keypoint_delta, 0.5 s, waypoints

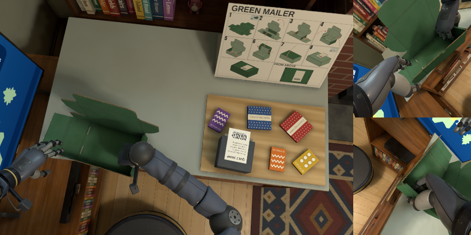R -143 1023 82, 30 95 -3, -94 30 14, 4, tips 17 40 123, 20 60 125, 4 59 124, -12 58 120, -27 58 108. L -418 928 67, 7 100 1, -47 4 -88, 73, tips 21 -25 124, 21 -104 125, 5 -122 120, -12 -107 122, -28 -103 103. Base. Camera 1214, 0 97 24, 100 0 0

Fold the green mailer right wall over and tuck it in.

R499502502499501498507498497t501529484i500484494m501493497r500500500l500501500 L500501499498500497502499505t500500500i500500500m500500500 B500500501
